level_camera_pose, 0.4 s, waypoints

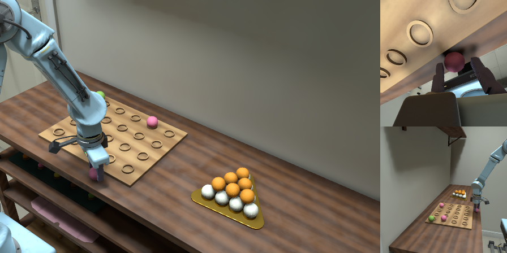R -213 723 766, 0 100 1, 55 1 -83, 48. Base. Camera 758, 5 59 80, 100 -8 0
R447681442500600501555501417048 B500500500

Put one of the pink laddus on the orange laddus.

R447683441500600501554501416048 B500499500
